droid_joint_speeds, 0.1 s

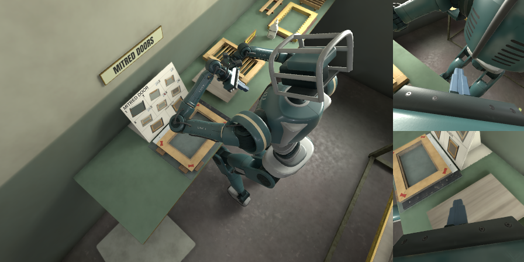R joints 55 34 -56 105 -98 68 -25, 456 -9 103, 8 68 -73, 99 -11 0, 0. L joints 65 32 -51 119 -52 88 -49, 247 20 250, -62 -54 -58, -66 75 0, 0. Torso joints 277. Base. Camera -120 628 1131, 34 -28 -90, -62 -79 1

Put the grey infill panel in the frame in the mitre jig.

[0.01, -0.01, -0.01, 0.00, -0.01, 0.00, 0.01, 1.00, -0.01, 0.02, 0.01, 0.01, 0.01, 0.00, -0.01, 1.00, 0.000, 0.048, -0.045, -0.07]
